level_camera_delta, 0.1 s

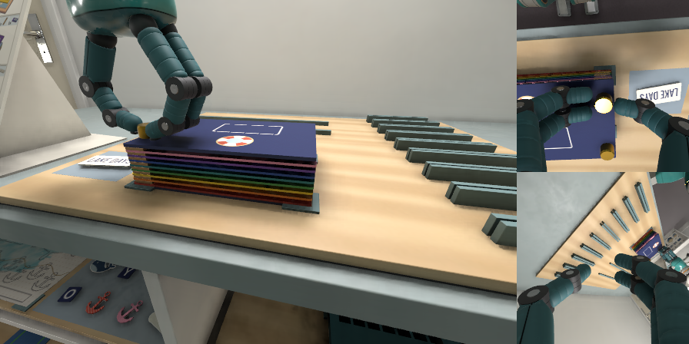R 449 -120 240, -59 80 8, -68 -44 -59, 27, tips 0 -23 145, 12 22 146, -12 21 146. L -109 57 212, 1 100 -1, -94 1 34, 22, tips 0 20 129, 12 -19 131, -12 -19 131. Base. Head 13 25. Camera 896, 0 42 91, 100 0 0

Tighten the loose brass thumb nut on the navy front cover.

R500500500500500500499t500500500i500500500m500500500 L500500500500500500490t500496500i500506499m500505500 B500500500
